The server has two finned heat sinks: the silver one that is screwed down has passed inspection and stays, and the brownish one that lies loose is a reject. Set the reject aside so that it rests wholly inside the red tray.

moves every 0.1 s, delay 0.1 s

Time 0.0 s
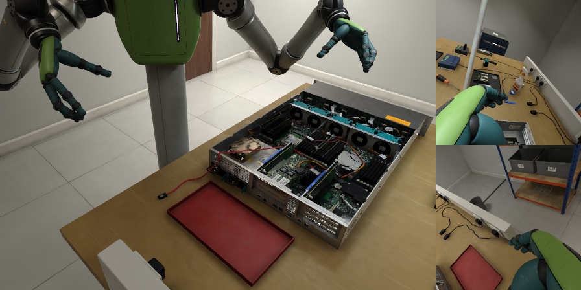C535 R433569397578563503474536411096t515488623i521606624m504606625r487607622l472604602e346583453 L583564445455552428417504555096t515512623i521394624m504394625r487393622l472396602e561606544

hold
Rt500499499i500502499
Rt500492497i500509496m500505498r500503499
Rt498485492i500517490m500513492r500510495l499505497
Rt499480487i500521485m500518487r500513492l499511492
Rt499484487i500514488m500518486r500519485l498518484
Rt500490491i500510490l499513488
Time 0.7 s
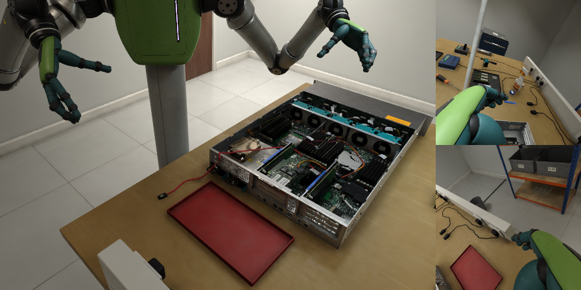C535 R433569397578563503474536411096t514474616i521620617m504618618r487615617l471609599e346583453 L583564445454552428417504555096t515512623i521394624m504394625r487393622l472396602e561606544

Rt501496495m500506495r500510492
Rr500504497l499504495
Rt501501500i500499501m500500501r500500501l500501499
R506503505497498501500t500506506i500492507m500494506r500493506l502495505
R515507513492494502500t500512510i500487510m500488510r500488510l502495505
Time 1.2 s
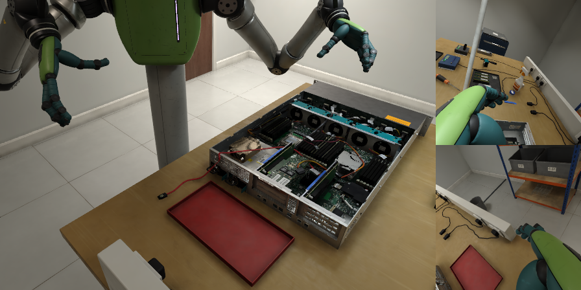C535 R433569397578563503474536411096t515464606i521630608m504630609r487630605l470623586e346583453 L583564445454552428417504555096t515512623i521394624m504394625r487393622l472396602e561606544

R524512520487490503500i500492505m500489508r500494505l501496504
R530515524483488504500t500507505i500494504r500494504l500497503
R535518528480486506500t501500500i500496502m500500499l500496504
R539519532478483507500t500509504i500490505m500497500
R542521534477480507500t500498498i500499500m500499501
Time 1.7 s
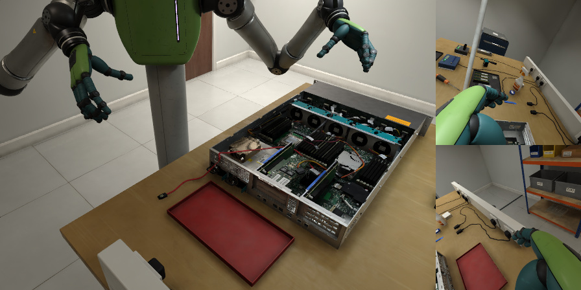C535 R446576408573569500490511401096t515476617i521617617m504618618r487619614l471616593e348589456 L583564445454552428417504555096t515512623i521394624m504394625r487393622l472396602e561606544

R543523535476478508500t499500500i500503499
R544524535475476509500t500507502i500498501m500498501
R545524535474475509500t500499500i500502499m500501500e514510499
R545525535474473510500t500498499m500501500
R544525533475471512500t500495498m500501500
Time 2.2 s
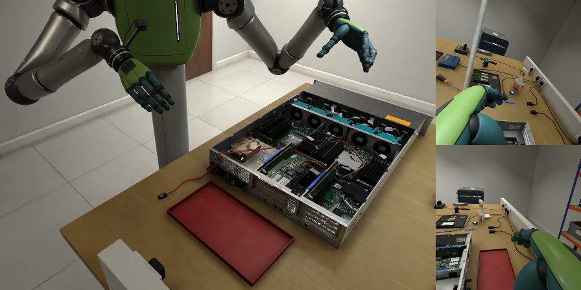C535 R472590428561579494538464415096t515480618i521614618m504617619r487618615l471614595e357598457 L583564445455552428417504555096t515512623i521394624m504394625r487393622l472396602e561606544

R543525531476469513500
R542525529476468513500
R539525527477467513500
R536524525479467514500
R533523522481467514500e534452458
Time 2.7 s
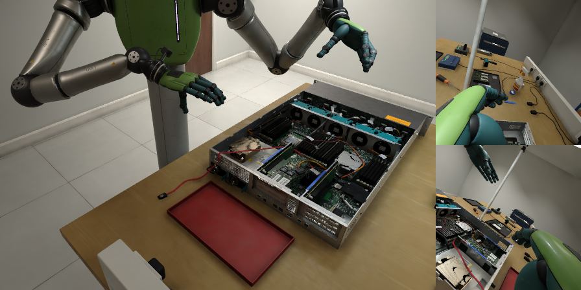C535 R491603443548587489580451466096t515477617i521617617m504617619r487618615l471614595e366592447 L583564445455552428417504555096t515512623i521394624m504394625r487393622l472396602e561606544

R531521519482467515500
R527520515484468515500
R524518513486470514500
R521517511488471513500
R518515508490474513500e558430492
